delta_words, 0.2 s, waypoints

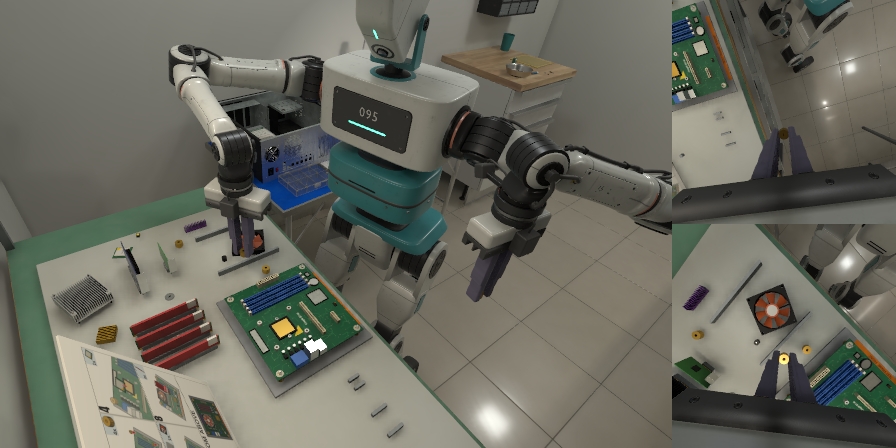R -168 625 667, 0 100 0, 95 0 -32, 17. L 288 505 466, 0 100 0, 88 0 47, 16. Base. Camera 703, 4 63 78, 100 -7 0

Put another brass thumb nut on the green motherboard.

R right 14 up 3 near 1 ccw 4 close 17 L left 19 down 3 near 4 ccw 2 close 16 B500500500
